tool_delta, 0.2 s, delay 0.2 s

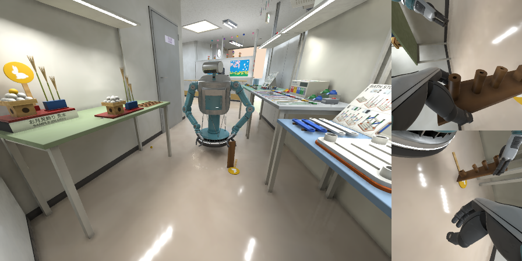R 16 781 1520, -43 83 -34, 87 29 -39, 24, tips 15 27 124, 21 66 125, 4 66 126. L 397 745 1418, 18 66 -73, 97 1 25, 71, tips 15 -4 125, 21 -93 125, 5 -88 125. Base. Camera 1036, -1 37 93, 100 1 0

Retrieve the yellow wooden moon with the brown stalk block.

R500500500500500500501t500500500 L486506515500500500485t500475499i499522500m501503500 B500500500
